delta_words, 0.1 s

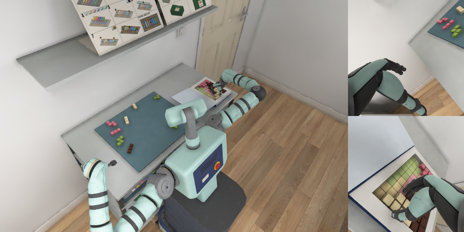R 353 1088 1222, 19 97 -17, -71 25 66, 45, tips 13 10 105, 18 68 106, 3 68 106. L -342 937 478, 0 100 0, 79 0 -61, 81, tips 13 10 103, 18 -89 104, 3 -90 105. Base. Camera 1134, 2 74 67, 100 -3 0

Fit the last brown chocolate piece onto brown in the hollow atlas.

R left 1 up 6 away 1 close 1t500501500i500500500m500500499 L right 0 tipaway 0 B500500500
